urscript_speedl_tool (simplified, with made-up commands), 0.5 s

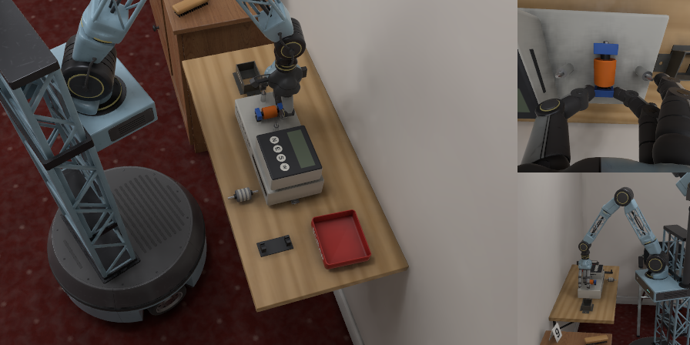R 108 1318 1088, 0 100 0, -27 0 96, 27, tips 0 -26 175, 30 94 177, 0 24 177, -30 95 176. Camera 2230, 3 84 54, 100 -3 0

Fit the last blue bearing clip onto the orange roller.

speedl(in_tool([0.000, 0.001, 0.019, 0.00, 0.00, 0.00]), a=5)
rq_move(236)
set_thumb([0.000, 0.000, 0.000])
set_index([0.000, 0.000, 0.000])
set_middle([0.000, 0.000, 0.000])
set_ring([0.000, 0.000, 0.000])
